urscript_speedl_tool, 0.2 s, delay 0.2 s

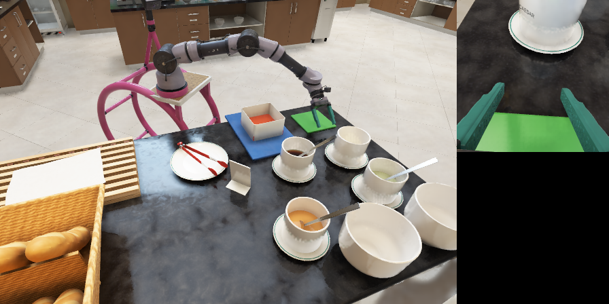R 504 746 1110, 25 65 -72, -94 0 -33, 80. Camera 801, 0 65 76, 100 0 0

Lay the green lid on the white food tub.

speedl(in_tool([0.000, 0.000, 0.000, 0.00, 0.00, 0.00]), a=5)
rq_move(0)
